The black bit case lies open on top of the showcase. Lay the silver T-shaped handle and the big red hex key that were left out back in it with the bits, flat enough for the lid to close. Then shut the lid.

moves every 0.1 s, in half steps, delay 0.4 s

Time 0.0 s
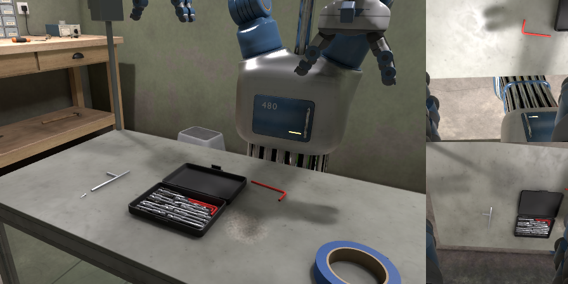C522 R467500450500600500590500456115t500428616i515570617m485570617e489420520 L556522392500600500410500544115t500572616i515429617m485429617e600429443

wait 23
R494512490t500503500i500496500m500496500 L496508503500510500500t500497500i500505500m500505500
R486526478t500510500i500490500m500490500 L491520505500522500500t500490500i500510500m500510500
R479542465500502500500t500512500i500488500m500488500 L485532504500534500500t500488500i500512500m500512500
R474554456t500511499i500490499m500490499 L479540506500542500500t500489499i500511499m500511499
R471560450500504500500t500510499i500490499m500490499 L479544507500548500500t500490499i500511499m500511499
R469564449t500511500i500489500m500489500 L479546507500550500500t500489500i500511500m500511500
R471566450t500512499i500488499m500488499 L479548507500552500500t500488499i500512498m500512498
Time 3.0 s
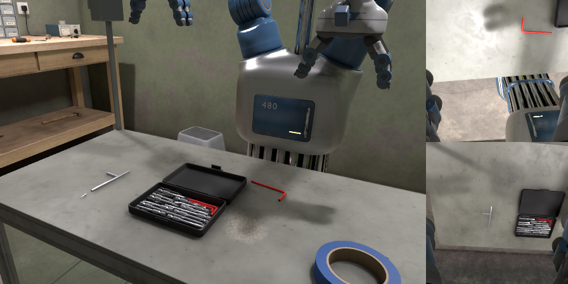C522 R465504446500600500590500456107t500434617i515564618m485564618e486423514 L555525393500600500416500554107t500566617i515436618m485436618e599431441

R472566453499502502500t500512497i500488497m500488497 L479550507499552502500t500488497i500512496m500512496
R472568453499504502500t500512494i500488494m500488494 L481548506499550502500t500488495i500513494m500513494
R473568454t500513493i500487493m500487493 L484548506500550500500t500487493i500513494m500513494
R473570456498502499500t500512494i500488494m500488494 L483550507500552500500t500488494i500512495m500512495
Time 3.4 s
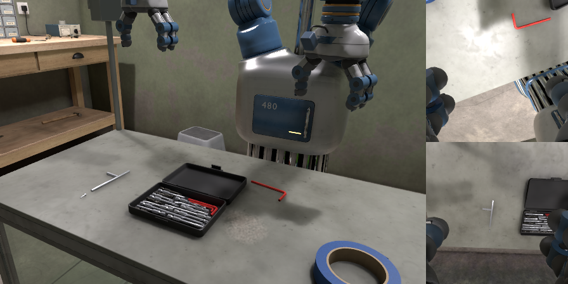C522 R459518435500600501589500454083t500447616i515552617m485552617e481433500 L550535394500600500441500581082t500554616i515449617m485449617e595436436

R474572458498504499500t500511497i500488497m500488497 L483550507500552500500t500489496i500511497m500511497
R475574459t500510498i500489498m500489498 L484550506500550500500t500489498i500510499m500510499
R477574460499502502500t500511499i500488499m500488499 L487550505500550500500t500489499i500512499m500512499e494540475
R478576463499502502500t500506499i500496499m500496499 L488550506500552500500t500493500i500505500m500505500
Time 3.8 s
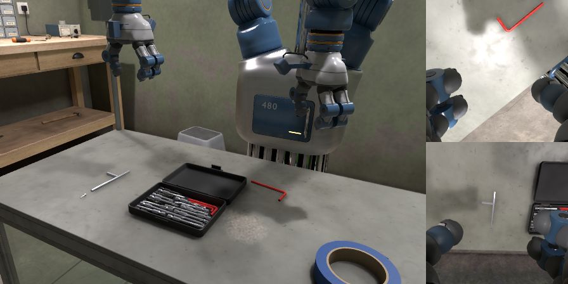C522 R452534425500600501588500453053t500461610i515537612m485537612e476447488 L545546396500600500478500598053t500539611i515464611m485464611e592443431

R481576466499502502500t500507497i500495498m500495498 L491550505500550500500t500495498i500504498m500504498
R483574472499504502500t500503500i500497500m500497500 L491548505499548502500t500498500i500502500m500502500
R486570478t500504501i500496501m500496501 L494544504500544500500t500497500i500502500m500502500
R492556485t500503501i500496501m500496501 L495536502500534500500t500493497i500506498m500506498
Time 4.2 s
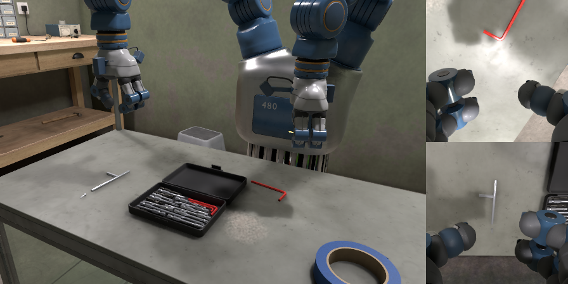C522 R447551415500600501587500451029t500473608i515525609m485525609e474464478 L542558397500600500518500598029t500527608i515475610m485475610e590452426

R494540490t500503499i500498499m500498499 L496526503500524500500t500499500i500502500m500502500
R496520494498502499500t500509494i500493496m500493496 L499512502500514500500t500498499i500502499m500502499
Rt500502499i500498499m500498499 Lt500493496i500506497m500506497
Rt500504498i500496499m500496499 Lt500500501i500500501m500500501
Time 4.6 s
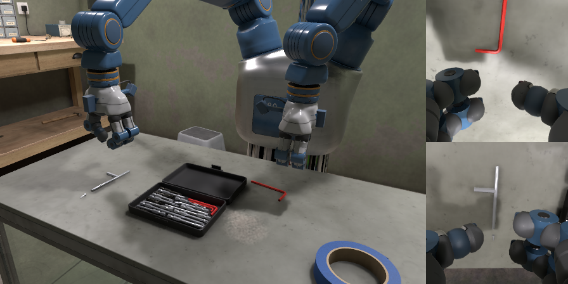C522 R443567409500600501586500449022t500478608i515522609m485522609e474481472 L540568397500600500551499586023t500523608i515478609m485478609e588459422

Rt500497503i500501502m500501502 Lt500496498i500504498m500504498
Lt500502503i500499502m500499502
Lt500499500i500501500m500501500
R501508503 L492506507t500502503i500499502m500499502
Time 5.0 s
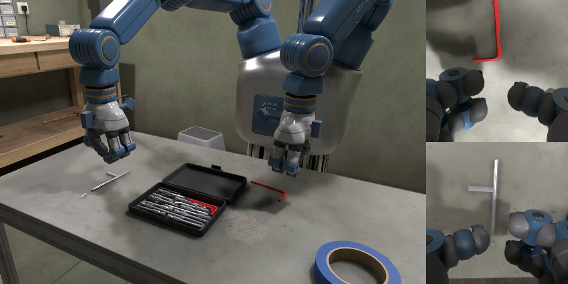C522 R443571408500600500585500448012t500483605i515517608m485517608e474485471 L540571397500600500559500581014t500518605i515482607m485482607e587461422

R501522503 L479516516t500502501i500499501m500499501
R501538503 L471530524t500502501
R499548502 L468544525
R499544502 L473546520
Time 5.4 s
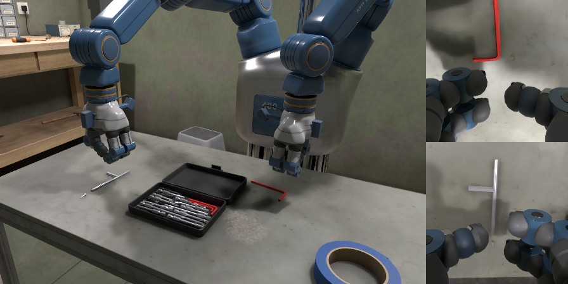C522 R443571408500600500585500448015t500481607i515518609m485518609e474485471 L540571398500600500558500581013t500518606i515483608m485483608e587461422

R501534503 L483536512
R502522501 L492526507
R500514500 L498520504
R500510500 L500514500
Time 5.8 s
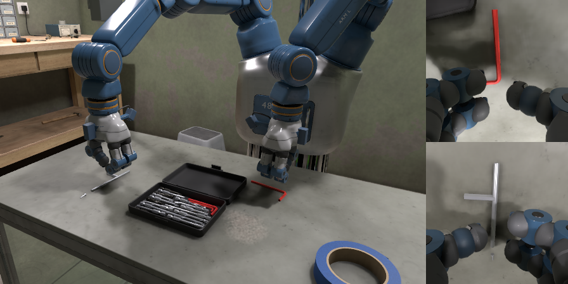C522 R443580409501600500585500448015t500480608i515518609m485518609e475492470 L533579402501600501558499581016t500520608i515482609m485482609e579467422

hold
hold
hold
hold
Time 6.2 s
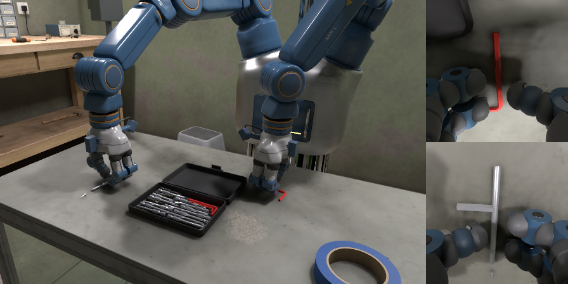C522 R443585409500600500585500448015t500480608i515518609m485518609e475496470 L532585404500600500558499581016t500520608i515482609m485482609e577471422

hold
R502500501 L499500502
R502502501
L502502501
R499502502 L502502501
L500502500
R500502500 L500502500
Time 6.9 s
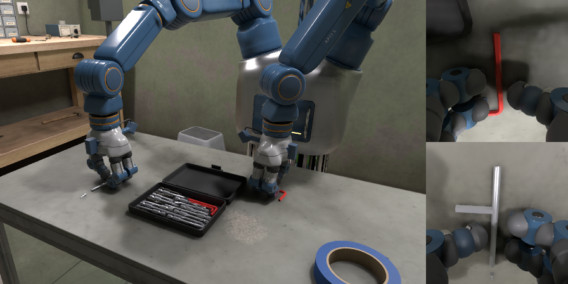C522 R443585409500600500585500448015t500480608i515518609m485518609e476497470 L532585404500600500558500581016t500520608i515482609m485482609e576471422

hold
R502500501
hold
hold
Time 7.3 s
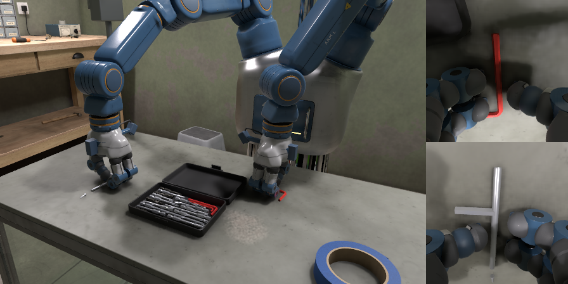C522 R443586409500600500585500448015t500480608i515518609m485518609e476497470 L532586404500600500558500581016t500520608i515482609m485482609e576471422

hold
hold
Lt500500501
hold
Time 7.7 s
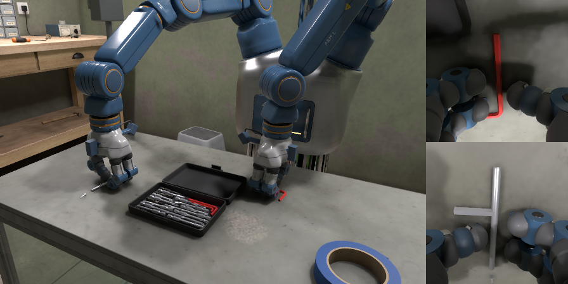C522 R443586409500600500585500448015t500480608i515518609m485518609e476497470 L532586404500600500558500581016t500520608i515482609m485482609e576471422

R500500500
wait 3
Rt500505500i500495500m500495500 Lt500495500i500505500m500505500
hold
Rt500505500i500495500m500495500 Lt500495500i500505500m500505500
Rt500505500i500494503m500494503 Lt500495500i500506503m500506503
Rt500505500i500494502m500494502 Lt500495500i500506502m500506502
Rt500505500i500493501m500493501 Lt500495500i500507501m500507501
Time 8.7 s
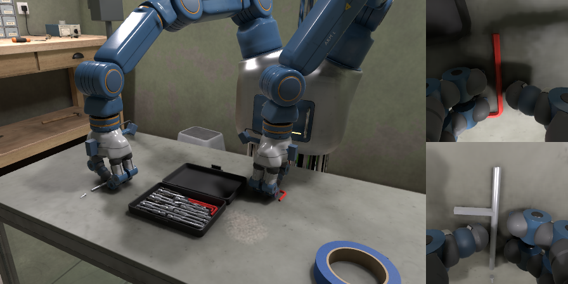C522 R443586409500600500585500448010t500483608i515516610m485516610e476497470 L532586404500600500558499581010t500517608i515484609m485484609e576471422

R499502502t500505500i500494499m500494499 Lt500498499i500503499m500503499
Rt500501499i500498500m500498500 Lt500498498i500502499m500502499
Rt500501498i500498499m500498499 Lt500498498i500502499m500502499
R499502502 L499498502
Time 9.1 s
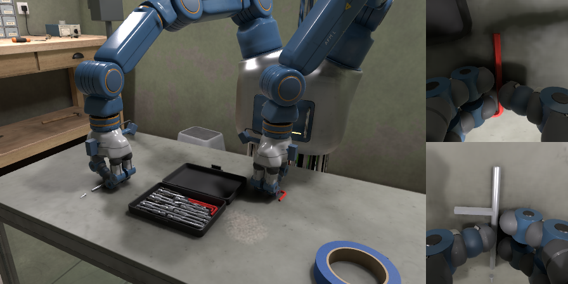C522 R443586409500600500585500448000t500488608i515510612m485510612e476497470 L532586404500600500558500581000t500512608i515490612m485490612e576471422

R501500503t500503498i500497498m500497498
R501498503 L500496500
R500492500 L500492500
R500486500 L500488500t500498499i500502499m500502499
R500480500 L502480501t500498499i500502499m500502499
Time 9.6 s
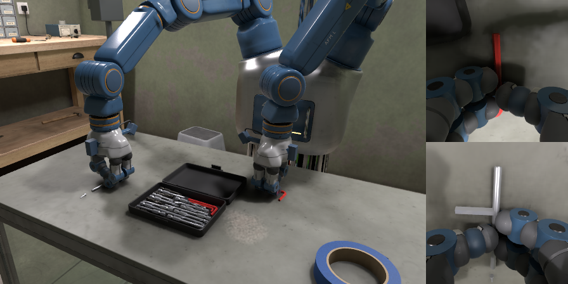C522 R443586409500600500585500448000t500490607i515508611m485508611e476497470 L532586404500600500558500581000t500510607i515492611m485492611e576471422

R500472500t500503498 L501472503t500498499i500503499m500502499
R500470500t500504498i500497498m500497498 L500472500t500497499i500503499m500503499
R500474500t500504497 L500476500
R502484501 L500484500t500497499i500502498m500503498
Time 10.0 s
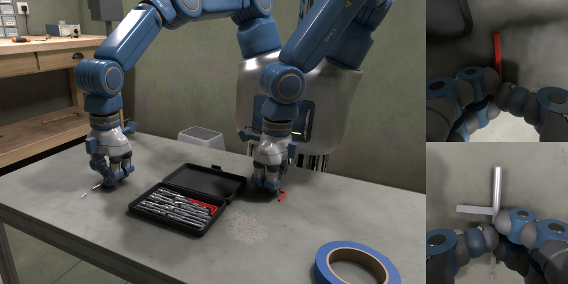C522 R443584409500600500585500448000t500490607i515507611m485507611e475494470 L532584404500600500558499581000t500509606i515493611m485493611e577469422

R502492501t500504497 L499492502
Lt500499500i500501499m500501499
Lt500500501i500500501m501500500
Li500501500m501500500
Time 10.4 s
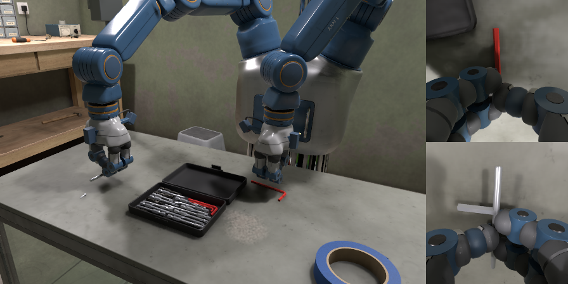C522 R443579409500600500585500448000t500490608i515507611m485507611e475490470 L532578404500600500558500581000t500507606i515495610m485495610e578465423

Li500501500m500501500
Li500501499
Lm500501499
hold
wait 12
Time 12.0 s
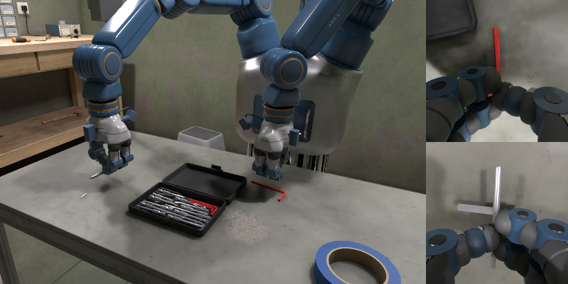C522 R443578409500600500585500448000t500490608i515507611m485507611e475490470 L532578404500600500558500581000t500507607i516494611m485494611e578465423

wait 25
L500506500
L500512500t500503501i500497500m500498500
L502520501499500502500t500509501i500490502m500490502
L502526501t500513501i500490498m500490498
L502524501t500510500i500490499m500489499
L500518500
L500512500
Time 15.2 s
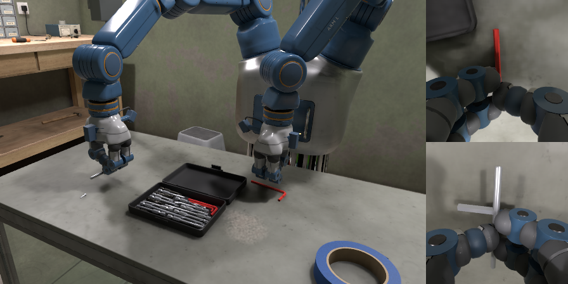C522 R443578409500600500585500448000t500490608i515507611m485507611e475489470 L532581404500600500558500581000t500510608i516492611m485492611e578467423

L499508502m500498500
hold
L500500500
hold
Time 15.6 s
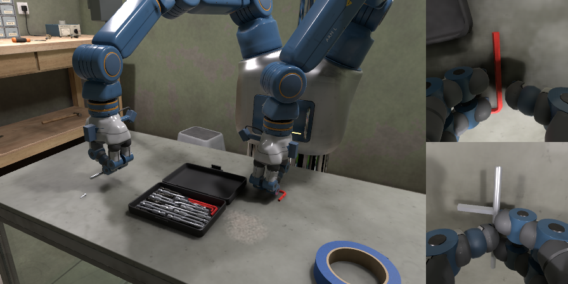C522 R443578409500600500585500448000t500490608i515507611m485507611e475489470 L532585404500600500558500581014t500519608i516483610m485482610e576470422

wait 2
L499500502
L499502502
hold
L502502501
hold
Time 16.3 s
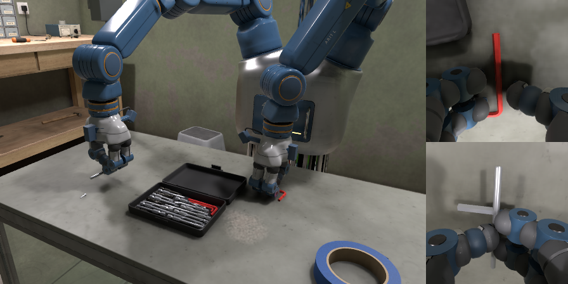C522 R443578409500600500585500448000t500490608i515507611m485507611e475489470 L532586404500600500558500581015t500520608i516482610m485482610e576471422

hold
Lt500498501i500504500m500503500
Lt500496501i500506500m500505500
Li500506501m500505500
Lt500495500i500507502m500506502
Lt500495500i500508500m500507502
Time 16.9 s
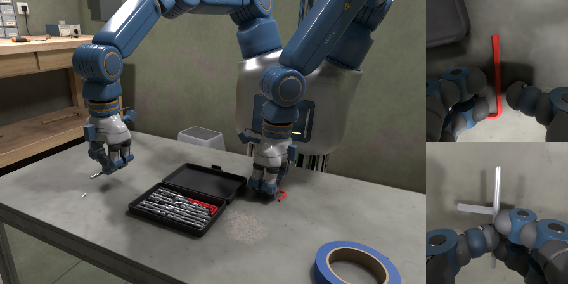C522 R443578409500600500585500448000t500490608i515507611m485507611e475489470 L532586404500600500558500581014t500519607i516482610m485482610e576471422

Lt500495500m500507501
R500498500 Lt500495500m500506499
Lt500500499i500500501m501500500
L502502501t500499498i500501499m500500499
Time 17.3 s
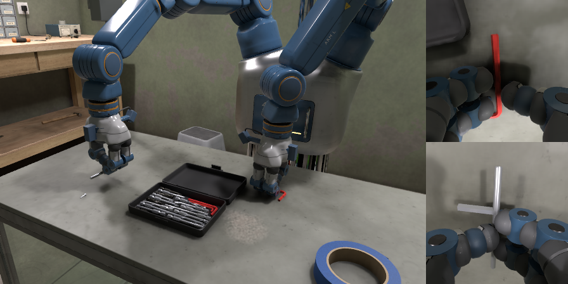C522 R443578409500600500585500448000t500490608i515507611m485507611e475489470 L532586404499600500558500581002t500514608i516490611m485488611e576471422

Lt500499498m500501499
Lt500498498i499502499m500502499
Lt500498499
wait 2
L499500502
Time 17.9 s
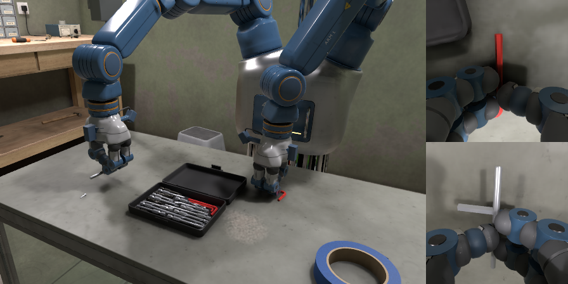C522 R443578409500600500585500448000t500490608i515507611m485507611e475490470 L532586404500600500558500581000t500511607i516493611m485492611e576471422

L499498502
L500496500
L502494501i500501499
L502488501t500498499m500502499
L500484500i500502499
L499478502t500498499i500502499m500502499
L500472500t500497499i500503499m500502499
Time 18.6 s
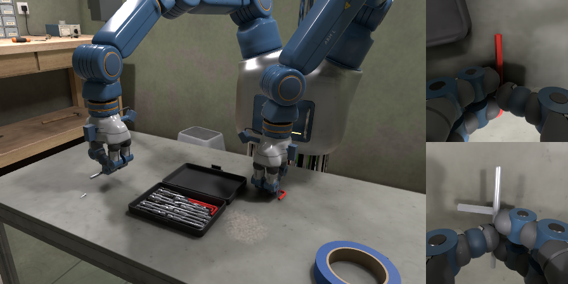C522 R443578409500600500585500448000t500490608i515507611m485507611e475490470 L532586404500600500558500581000t500511607i515493611m485492611e576470422

L500474500i500502498m500502499
L502480501i500502498m500502499
L500488500t500498499i500502498m500503499
Lt500498499
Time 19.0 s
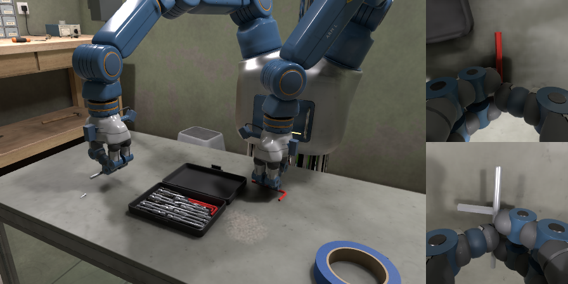C522 R443578409500600500585500448000t500490608i515507611m485507611e475490470 L532582404499600500558500581000t500509606i515494610m485494610e577467423

Lt500499500i500501500m500501500
Lt500500501i500500501m500499500
Lm500499500
Li500501500m501500500
